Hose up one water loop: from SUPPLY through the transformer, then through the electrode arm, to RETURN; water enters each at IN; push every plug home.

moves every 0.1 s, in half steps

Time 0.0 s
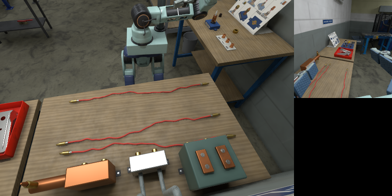C555 R520552407409517461458469585138e584607492

hold
R501502497502500499500
R499508487508498498500
R496520469521494497500e501480493
R495536447533488495500e501468484
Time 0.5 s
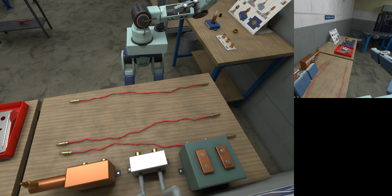C555 R519555403411522460455460580138e584605491

R498552430545484492500e500450480
R502568420554476488500e497436475
R507584411564468485500e493428472
R516594408567460482500e488420470
R532604412569450478500e480410467
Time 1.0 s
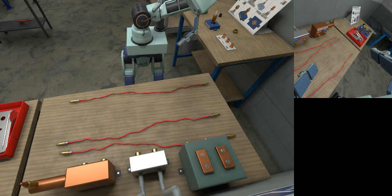C555 R522577380427555460432434532138e583588483

R548610418570442474500e473406466
R566606429563434470500e467406467
R585598440557426466500e459402469
R597580457549424464500e453408471
R610560470539422462500e449412471
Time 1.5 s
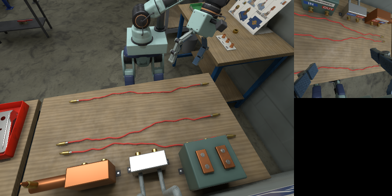C555 R541600365466588466422454458138e574564472

R613538482528426460500e447420476
R611518492520430462500e447430481
R603502498512438464500e450440484
R589490502506446466500e456450486
R569484505502458472500
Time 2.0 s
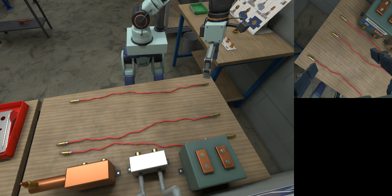C555 R570604363517596478457487411138e561547466

R549484506500470480500
R530488503499484487500
R512494503499494494500
hold
hold
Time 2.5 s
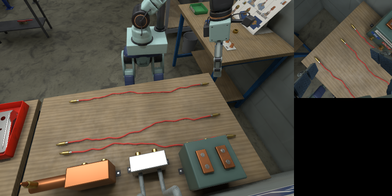C555 R575602364526594480466490406138e557543465

hold
R498516490501496497460
R495534480502490495460
R493552470503484492460
R493564466502478490460
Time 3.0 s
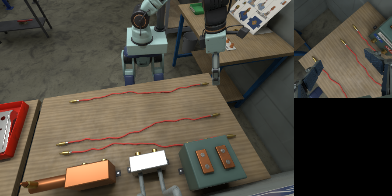C555 R574611359532593485475493404108e556543459

R491572462503476488460
R491578458504474485460e491526416
R490584456504472485460e491538407
R493586457502472486460e490544408
R499586461502470486471
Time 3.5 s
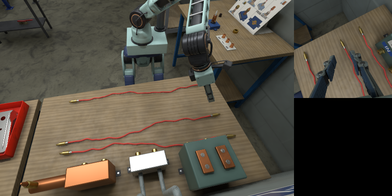C555 R573633348546589499500498400035e554551436

R504586467504472485500
R518586478504474485500
R532584492502476486500
R538576502500484491500
R538564506e521538492
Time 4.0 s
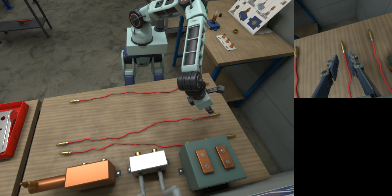C555 R580655345554583512520501402028e551566418

R535548508
R528538507
R517526503
R510518502
R505510502
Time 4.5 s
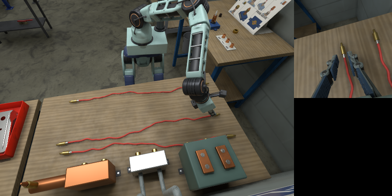C555 R585663346554583511520500402028e555571419

hold
hold
hold
R509512500
R519524502
R527538505
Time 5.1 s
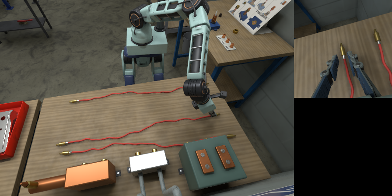C555 R586665346554583511520500402028e556572418

R528544507
R525538506
R520526504
R512518503
R507512501
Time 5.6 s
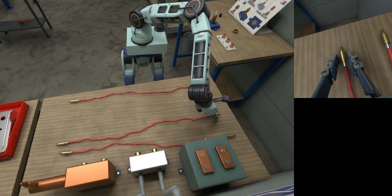C555 R593674348554583511520500402028e558577418

hold
hold
hold
R500500500500500500472
hold
hold
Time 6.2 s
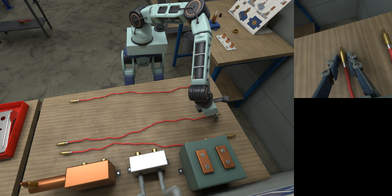C555 R593675348554583511520500402025e559578418

hold
hold
hold
R495490498
R485474496
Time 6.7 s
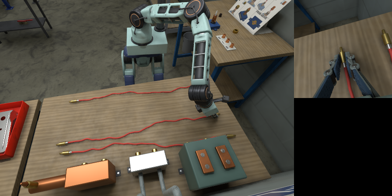C555 R593675348554583511520500402015e558577418

R479460497500508500500
R480454496500518500500e503464525
R488452497500528500500
R493452499500532500500
R489454496500534500500
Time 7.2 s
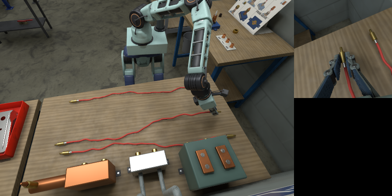C555 R589663347556583500501500400015e559567425

R479462492501534502500
R470472488501536502500
R461480483500536500500
R457488483500534500500e503486521
R454492482500536500500
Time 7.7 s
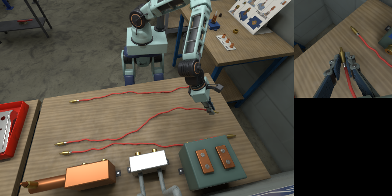C555 R580655343553583482468500405015e559559433

R457496483500536500500
R455496484501536502500
R455498484501536502500
R453500485500536500500
R453500485500536500500
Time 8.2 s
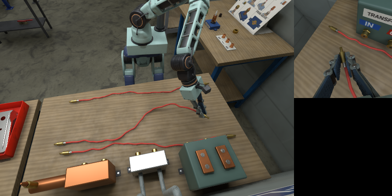C555 R568655338544583466438501421015e559556437

R454500482500534500500e509502514
R454500482499534503500
R455502484499536503500
R455502484500536500500
R454506482500536500500
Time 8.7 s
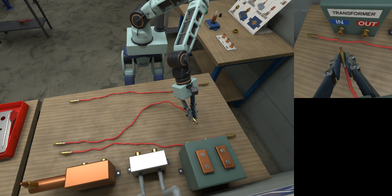C555 R556655334531583453416500446015e561557440

R455508479500536500500
R456512481500536500500
R465518481500534500500e519526498
R478526482501530502500
R493532477501522502500
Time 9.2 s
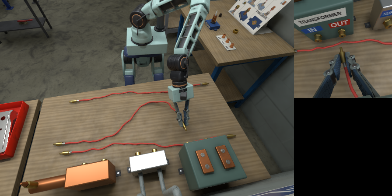C555 R546659328514583446403500475015e564562439

R502532471498512501500
R503524470498506501500
R504514476500502500500
R504504485
hold
